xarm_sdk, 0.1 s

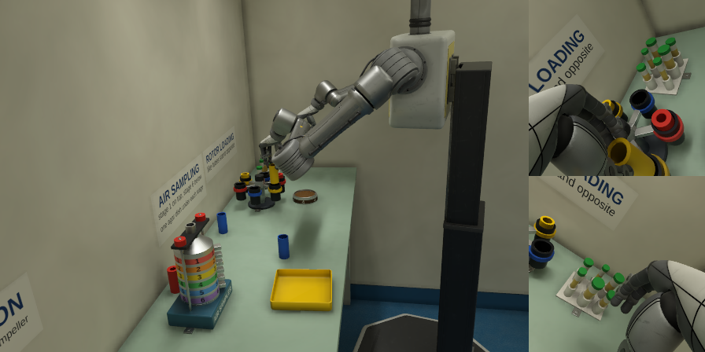R 599 -350 1052, -1 0 -100, 99 15 -1, 64, tips 12 11 134, 26 91 136, 7 91 136, -11 43 71. L 612 -24 1018, 0 -1 -100, -90 43 0, 28, tips 15 -27 134, 26 -71 135, 7 -72 135, -11 -47 60. Base. Camera -153 1537 1589, 43 -84 -33, -90 -44 -8
right.set_servo_cartesian([598.6, -349.6, 1052.5, -179.5, -0.2, 98.6])
right.set_gripper_position(522)
right.move_thumb(12.1, 10.9, 134.0)
right.move_index(25.9, 90.8, 135.7)
right.move_middle(6.8, 90.8, 135.5)
right.move_ring(-10.7, 43.4, 71.4)
left.set_servo_cartesian([611.6, -23.5, 1017.6, -179.9, -0.3, -115.6])
left.set_gripper_position(231)
left.move_thumb(14.8, -27.5, 133.7)
left.move_index(25.6, -71.2, 135.1)
left.move_middle(6.7, -72.5, 135.4)
left.move_ring(-10.8, -47.1, 60.1)
base.move(0.0, 0.0, 0.0)

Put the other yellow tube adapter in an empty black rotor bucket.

right.set_servo_cartesian([598.6, -350.1, 1052.1, -179.5, -0.2, 98.6])
right.set_gripper_position(521)
right.move_thumb(12.3, 11.3, 134.0)
right.move_index(25.9, 90.4, 135.7)
right.move_middle(6.8, 90.9, 135.6)
right.move_ring(-10.9, 43.4, 70.6)
left.set_servo_cartesian([611.8, -24.6, 1016.6, -179.9, -0.3, -115.6])
left.set_gripper_position(108)
left.move_thumb(14.8, -44.5, 128.9)
left.move_index(24.4, -63.0, 133.0)
left.move_middle(6.4, -63.1, 132.2)
left.move_ring(-10.8, -47.2, 60.1)
